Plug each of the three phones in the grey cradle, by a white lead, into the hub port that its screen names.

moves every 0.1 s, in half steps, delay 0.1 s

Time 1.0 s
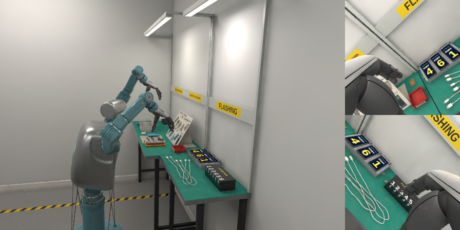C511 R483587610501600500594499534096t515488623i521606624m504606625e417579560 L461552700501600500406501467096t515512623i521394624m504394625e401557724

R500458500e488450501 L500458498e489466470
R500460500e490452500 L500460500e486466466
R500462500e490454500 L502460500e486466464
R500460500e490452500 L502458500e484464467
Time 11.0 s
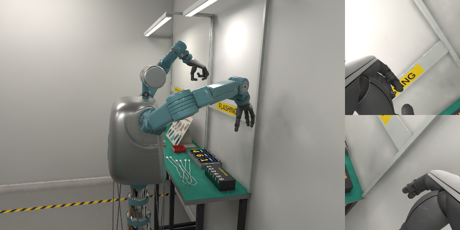C511 R577566522501600505565496575096t515488623i521606624m504606625e507532459 L536522614512599503404513476012t517473606i518435608m506457574e480502673

R511590542505462497500 L482594553t500497500i500501499
R511590542505462497500 L489592555t500497498i501509496m500500498
R513590542502462499500 L499592557501498502500t500501500i500501500m499500500
R512590544502462499500 L507594559t500499500i500501501m500500501
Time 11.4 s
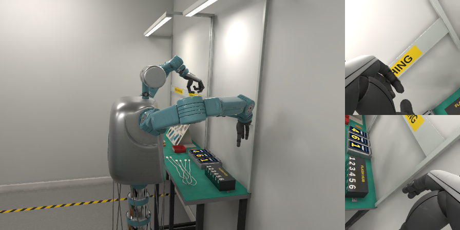C511 R579586531501600507541493591096t515488623i521606624m504606625e516536463 L533542626512599503404512476004t518468605i519441606m506457573e478512688

R512590544502460499500 L509594560t501490496i501508497m500500499
R511590542505460497500 L509592560t500498500i500499500m500500501
R511590542505462497500 L508592561t500501501
R511586542503462497500 L511594560i499494502m500500501
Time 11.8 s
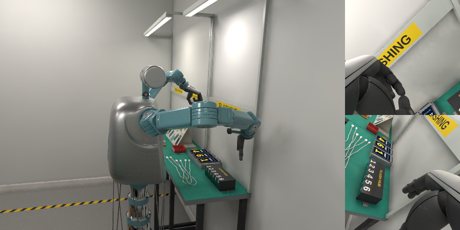C511 R582605540499600510514490599096t515488623i521606624m504606625e529543471 L534562638511599503404512476000t518464605i519443606m506457574e475526699

R509582539502460499500e554532558 L511594560500498500500
R507566530502460499500e550510567 L510592562
R506546520503464497500e539492564 L508592561
R502522511501478496500e523490542 L507592559
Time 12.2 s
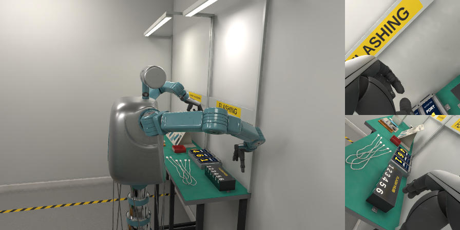C511 R584620548497599511485489598096t515488623i521606624m504606625e539547484 L537582651511599503404511475004t518467606i518439607m506457574e469541708

R501506504500492498500 L505594559
L499592557500498500500
L493592556
L482592553
